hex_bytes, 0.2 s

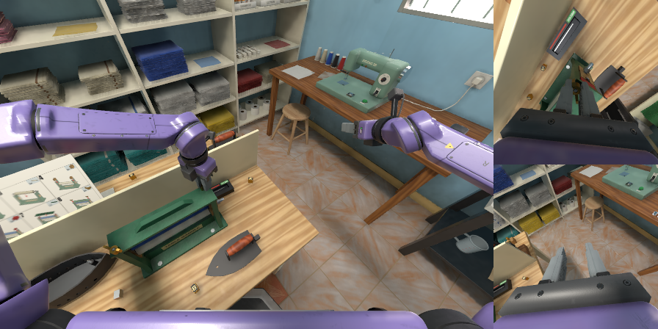R 348 380 477, -9 57 82, 99 0 11, 38. L -135 478 317, 0 100 -1, 86 0 -50, 17. Base. Head 0 50. Camera 704, 0 77 64, 100 0 0

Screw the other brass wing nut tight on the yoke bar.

80080080080080080098A8008008008017FF984FEE800800800800800
